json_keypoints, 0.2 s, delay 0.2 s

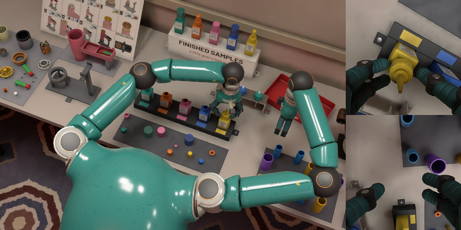R 456 -382 179, -1 1 -100, -100 6 1, 47, tips 0 -33 145, 12 31 147, -12 31 147. L 481 -176 102, 0 0 -100, -39 92 0, 33, tips 0 25 145, 12 -26 146, -12 -24 146. Base. Camera -477 -301 1520, 52 18 -84, 35 -94 2
{"right": {"points": [457.1, -383.4, 299.1, 489.4, -384.6, 178.7, 422.6, -380.4, 179.4], "thumb": [0.0, -32.5, 145.5], "index": [11.5, 31.5, 146.7], "middle": [-11.5, 31.5, 146.6]}, "left": {"points": [481.7, -175.9, 221.8, 471.1, -151.6, 101.8, 491.7, -200.6, 101.8], "thumb": [0.0, 25.4, 145.1], "index": [11.5, -25.6, 146.2], "middle": [-11.5, -24.1, 146.1]}, "base": [0.0, 0.0, 0.000]}

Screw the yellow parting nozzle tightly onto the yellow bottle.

{"right": {"points": [457.1, -383.4, 298.9, 489.8, -384.6, 178.5, 422.3, -380.4, 179.2], "thumb": [0.0, -32.7, 145.5], "index": [11.5, 32.1, 146.6], "middle": [-11.5, 32.1, 146.6]}, "left": {"points": [480.2, -176.5, 222.4, 455.1, -166.4, 102.4, 505.2, -187.3, 102.5], "thumb": [0.0, 26.3, 145.0], "index": [11.5, -25.5, 146.1], "middle": [-11.5, -25.0, 146.0]}, "base": [-0.1, -0.2, 0.000]}
